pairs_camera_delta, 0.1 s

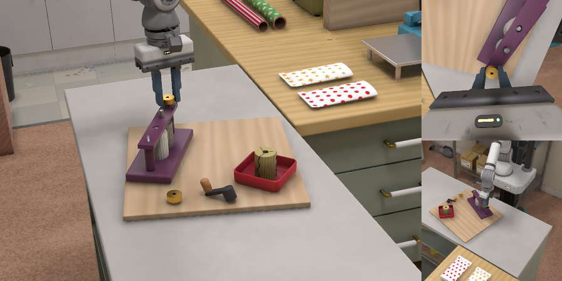R -88 -89 1452, 5 88 47, -91 24 -35, 27. Camera 708, -4 -88 -47

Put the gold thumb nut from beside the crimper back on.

position x=+1 y=+1 z=+3 rotation rx=+1.5 ry=+23.0 rz=+11.9 grip=-4
